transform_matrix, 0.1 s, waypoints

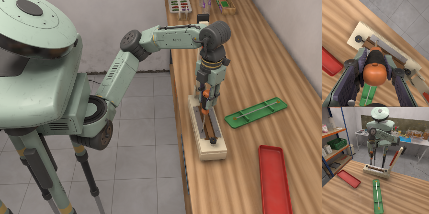R 623 69 245, 0 0 -100, -61 79 0, 31. Base. Camera 443 -657 889, 2 73 -68, 100 -4 -1
matrix: -0.790 -0.613 0.001 0.623 -0.613 0.790 -0.001 0.069 0.000 -0.001 -1.000 0.245; gripper: 0.031
base: 0.000 0.000 0.000

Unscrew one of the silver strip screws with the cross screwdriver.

matrix: -0.956 -0.295 0.001 0.623 -0.295 0.956 -0.002 0.070 -0.001 -0.002 -1.000 0.245; gripper: 0.022
